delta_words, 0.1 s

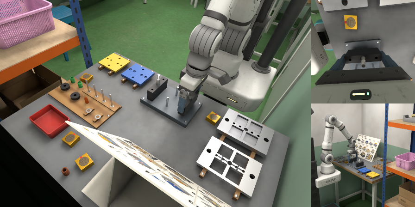R 142 477 459, -1 100 0, -58 -1 -81, 100. Camera 545, 4 74 67, 100 -6 0

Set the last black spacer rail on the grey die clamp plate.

R right 1 down 8 close 10
